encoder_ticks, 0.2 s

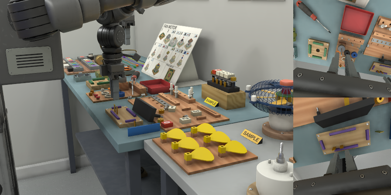R joints 101 -7 -104 127 -71 0 39, 310 -1 935, 0 -1 -100, 7 -100 1, 17. L joints 132 48 -125 120 -74 22 -19, 450 350 1074, 0 0 -100, 8 -100 0, 17. Torso joints 747. Base. Camera 69 -1175 1274, 28 92 -28, 95 -30 -3
3201,1964,861,3490,1241,2047,2488,17,3546,2589,622,3409,1201,2298,1830,17,747,0,0,2048

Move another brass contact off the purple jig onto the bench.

3201,1964,861,3490,1241,2046,2488,17,3547,2590,621,3409,1201,2298,1829,17,747,0,0,2048
